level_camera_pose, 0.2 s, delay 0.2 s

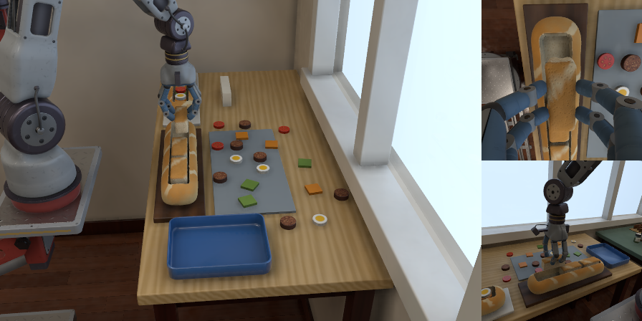R -165 636 1252, 1 100 1, 100 -1 10, 31, tips 18 -24 146, 18 23 146, -18 23 146, -18 -24 146. Base. Camera 779, 0 54 84, 100 0 0
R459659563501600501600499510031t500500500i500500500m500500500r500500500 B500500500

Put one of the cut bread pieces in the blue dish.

R469658541500600500600500509016t500504499i500494499m500494499r500506498
